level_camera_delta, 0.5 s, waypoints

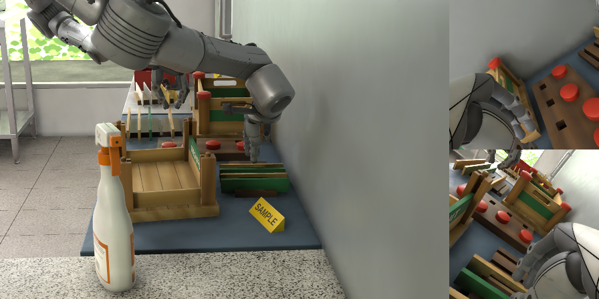R 70 460 1298, -1 99 17, -6 -17 98, 13, tips 16 36 134, 26 65 135, 7 65 135, -11 44 71. L -139 414 1567, 8 100 1, -99 8 -15, 12, tips 16 -36 134, 26 -65 135, 7 -65 135, -11 -43 71. Base. Camera 1336, 0 33 94, 100 -1 0

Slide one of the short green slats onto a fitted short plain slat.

R500500501500500500499t500500500m500499500r500500500 L457546653500501500500t500499500i500500500m500501500r500500499 B500500500
